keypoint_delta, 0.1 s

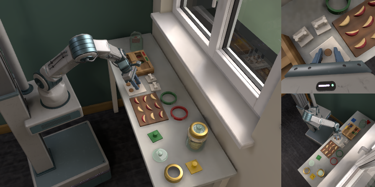R -23 1052 1109, 46 88 -10, -19 -1 -98, 38. Base. Camera 1079, 0 71 70, 100 1 0

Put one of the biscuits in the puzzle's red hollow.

R500499500497500486503500514
